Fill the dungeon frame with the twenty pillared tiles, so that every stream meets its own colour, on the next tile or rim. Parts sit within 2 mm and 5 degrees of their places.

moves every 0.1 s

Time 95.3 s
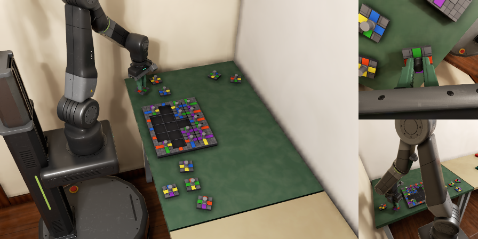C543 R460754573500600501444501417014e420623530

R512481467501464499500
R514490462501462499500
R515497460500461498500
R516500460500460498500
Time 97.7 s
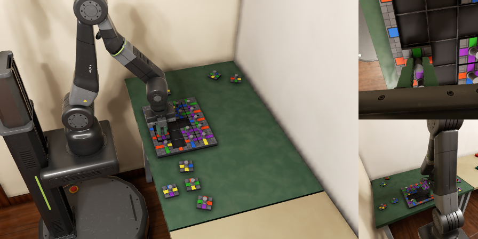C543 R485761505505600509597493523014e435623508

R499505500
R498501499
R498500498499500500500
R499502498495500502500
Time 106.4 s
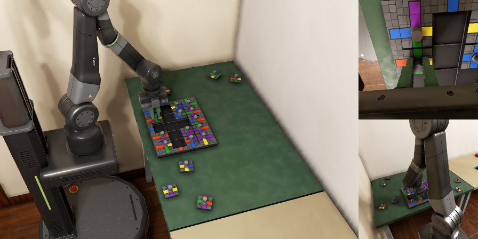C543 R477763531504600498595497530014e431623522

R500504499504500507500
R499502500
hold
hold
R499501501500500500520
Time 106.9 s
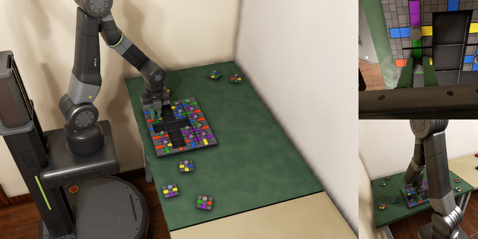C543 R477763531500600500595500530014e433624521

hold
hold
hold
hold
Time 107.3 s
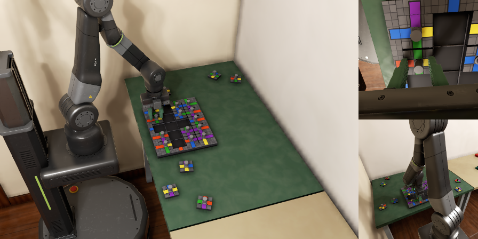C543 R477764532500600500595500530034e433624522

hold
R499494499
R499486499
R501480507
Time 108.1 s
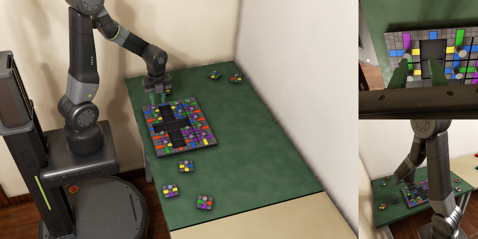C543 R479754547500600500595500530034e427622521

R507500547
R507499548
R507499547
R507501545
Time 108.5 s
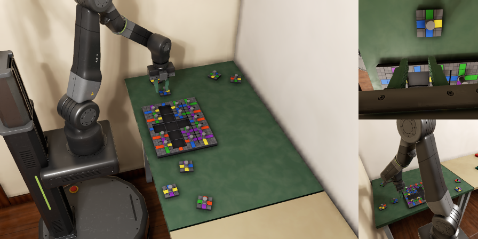C543 R483753568500600499595500530034e431626532

R506504542
R505507533
R503510520
R501509509
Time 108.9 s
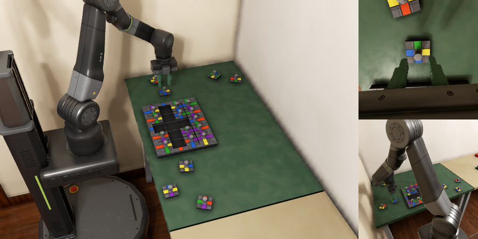C543 R485757581500600499595500530034e435630541

R500505502
hold
hold
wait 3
R499499498
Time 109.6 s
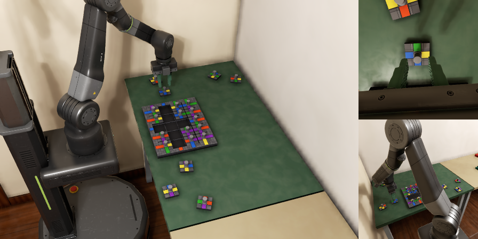C543 R485758581500600500595500530034e436631543

hold
hold
hold
R499509499500500500494
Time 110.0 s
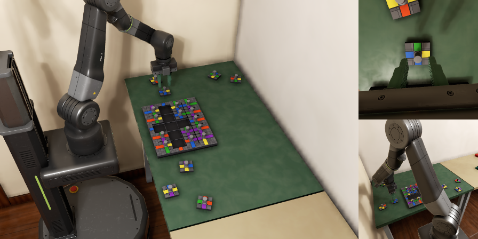C543 R485758581500600500595500530034e436631542

R499517499
R499517500
R499512499
R499505499500500500494
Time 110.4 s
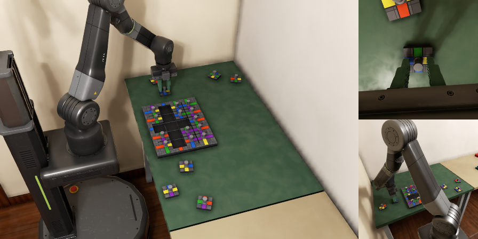C543 R484765581500600500595500530023e438633546

hold
R500499499500500500494
hold
R500500499501500500494
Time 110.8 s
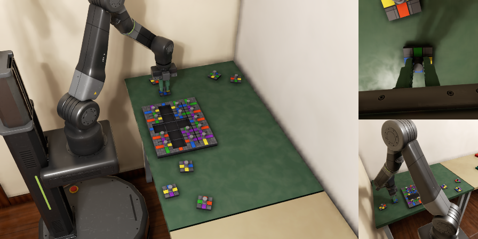C543 R484765581500600500595500530015e439633547

hold
hold
R499499499
R499494499500500500495
R500487499500501500500
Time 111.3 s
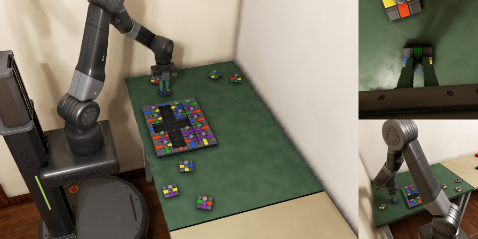C543 R484763581500600500595500530014e438633546

R500480498500509500500
R501475496500518500500
R503475491500528501500
R506477484500536501500
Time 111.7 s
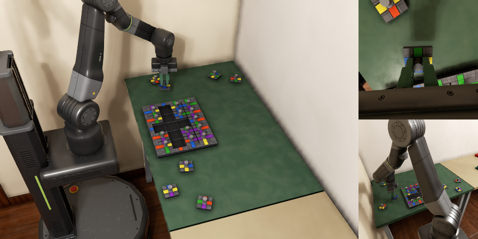C543 R485753578499600500600501497014e435629540

R508482478500539501500
R509489474500539501500
R511495473500539502500
R511498472500539502500
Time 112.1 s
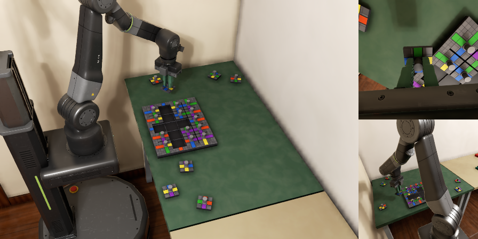C543 R490749567497600502581503441014e434626532

R511499472499538502500
R511499472499538501500
R511500472499539501500
R510500471499539502500
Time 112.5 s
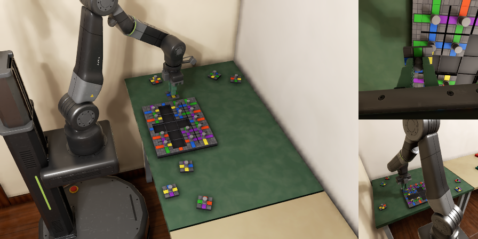C543 R495749555496600503534504406014e436626527

R510500471498539502500
R511499472498539502500
R511499473498539502500
R511500472498538502500
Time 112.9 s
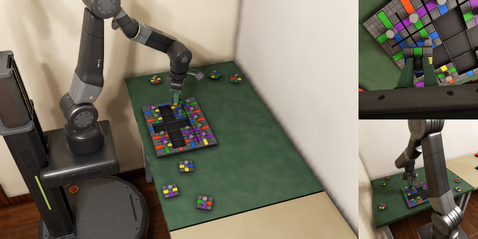C543 R500749542494600503475502403014e439626523

R510500472498538502500
R510500472498539502500
R510503473498539503500
R510507474498538503500
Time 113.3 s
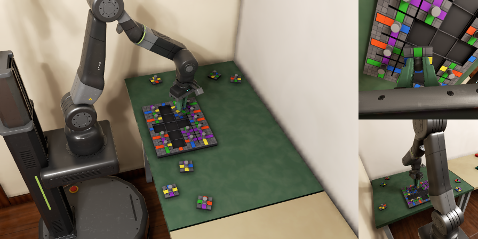C543 R504751530492600505425497434014e443626519

R508513480498534502500
R505518487498528501500
R502517493498519501500
R500512498499510501500
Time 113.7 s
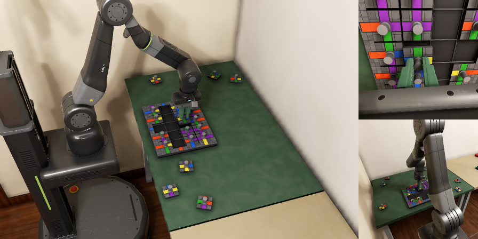C543 R506758525491599505406493465014e450629518

R499506500499504500500
hold
R498499500500500500500
hold
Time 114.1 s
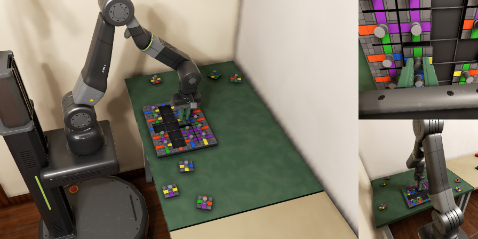C543 R506759525491600505406493468014e451630519

R499500500
R500505500
R500510499
R499509499
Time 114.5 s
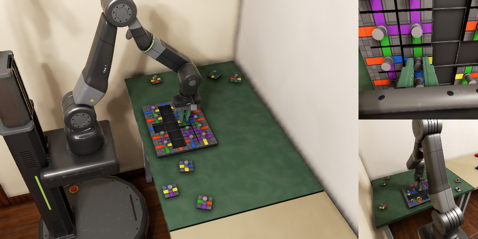C543 R506762525491599505406493468014e453631519

R499504500
R501500499501500499500
R502500498500500499500
R501502498497501495500
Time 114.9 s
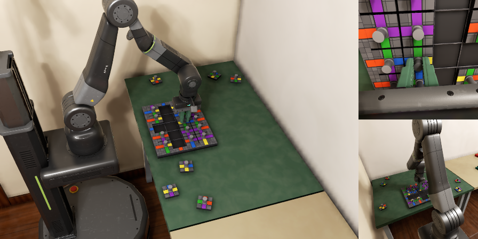C543 R507762525492600504406494468014e454631519

R499504500495500491500
R499503500497500493500
hold
hold
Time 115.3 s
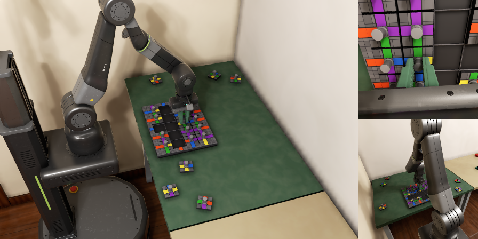C543 R506763525500600501405501468014e451630521

R500501499500500500520
hold
hold
hold
hold
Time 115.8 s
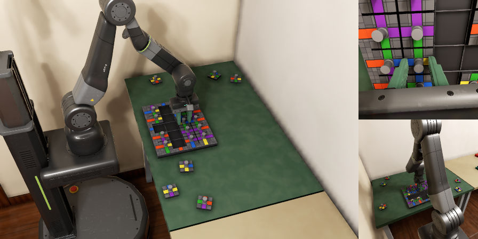C543 R507764525500600501405500468034e452630521

hold
R499497500
R500488500
R501479503
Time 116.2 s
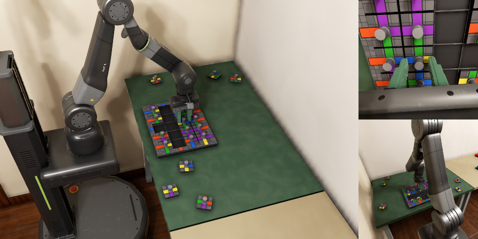C543 R507760525500600501405500468034e450629520

R506477517
R513480532
R519488543500499500500
R521496548
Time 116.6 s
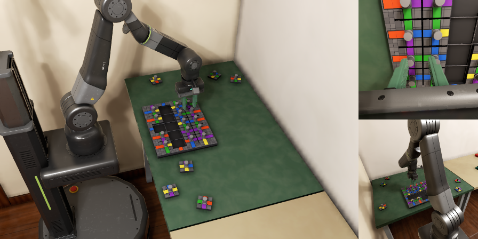C543 R514753540500600500406500467034e448629524

R521500551500499500500
R521500551500499500500
R522500550500499500500
R522500550501498500500
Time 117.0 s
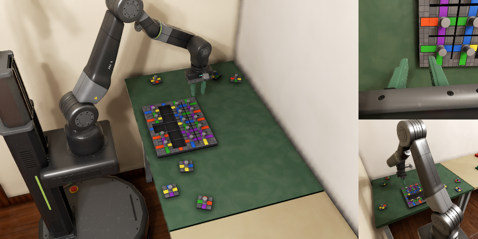C543 R524754562500600500406500466034e455636535

R521499550
R521499550
R521499550500499500500
R521499549500498500500
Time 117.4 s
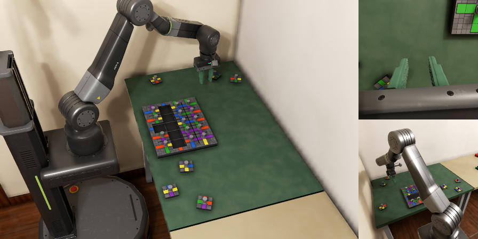C543 R534753585499600500407499464034e462646547

R521499550
R521500549501499499500
R520502546
R518504541501499500500
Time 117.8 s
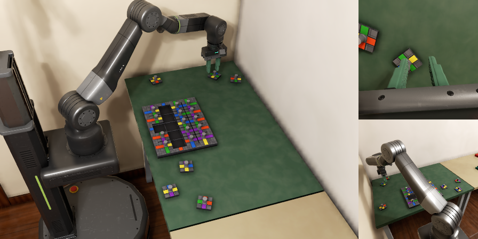C543 R543754606500600500407500462034e469659560

R513508529
R507511516
R502507506
hold
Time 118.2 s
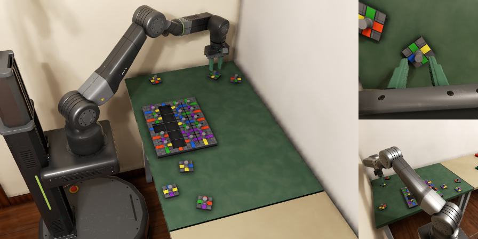C543 R546758613500600500408500462034e472668565

hold
R500509497500500500494
R500518497
R499518498
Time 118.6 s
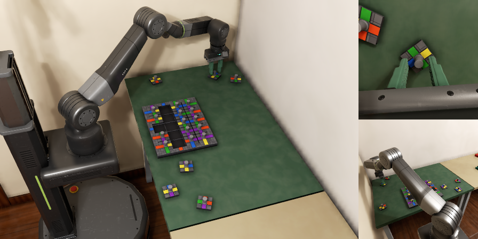C543 R546763612499600500408499462031e473670566

R499511499
R499505499500500499494
hold
R499498499500500500494
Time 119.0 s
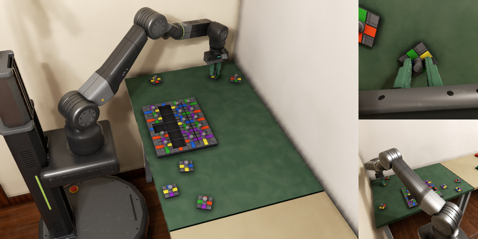C543 R546765612500600500408500462016e473671566

hold
R500499499500500500494
hold
hold
R499498498
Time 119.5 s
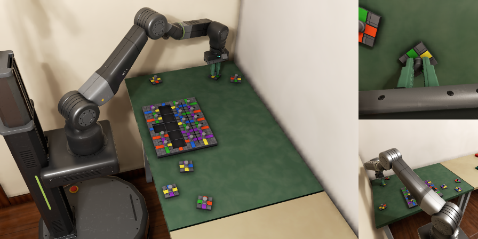C543 R546765612500600500408500462014e473671566

R499489498500500500495
R499479498500499500500
R495468492501493500500
R489464484501485499500
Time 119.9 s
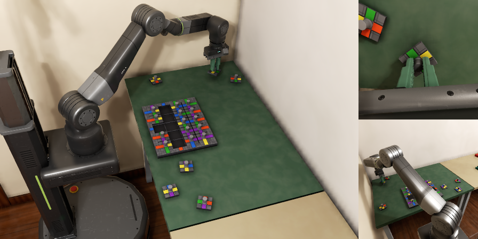C543 R545755610500600500411500455014e471666564

R481472471501477499500
R474485462501472500500
R471494458500470500500
R471497457500469499500
